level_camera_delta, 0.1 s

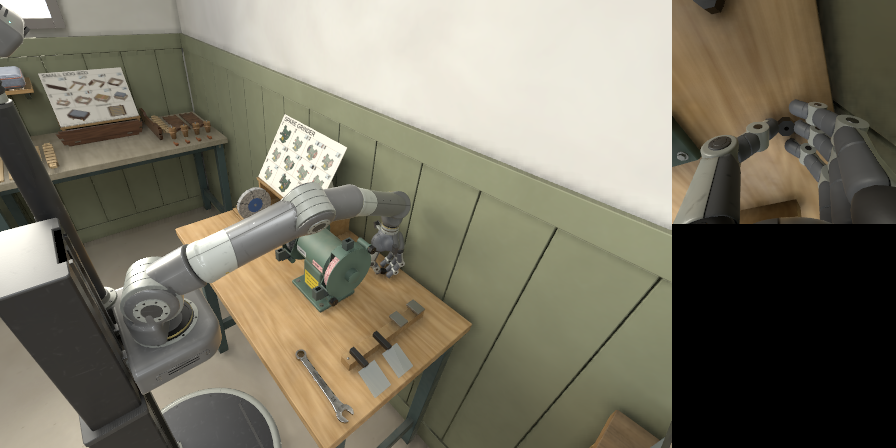R 220 857 922, 0 100 0, 95 0 30, 19, tips 0 -19 175, 30 15 176, 0 23 179, -30 13 176. Base. Camera 882, 3 58 81, 100 -5 0

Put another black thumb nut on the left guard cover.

R500496500500500500485t500508497i500500500m500486496r500499500 B500500500
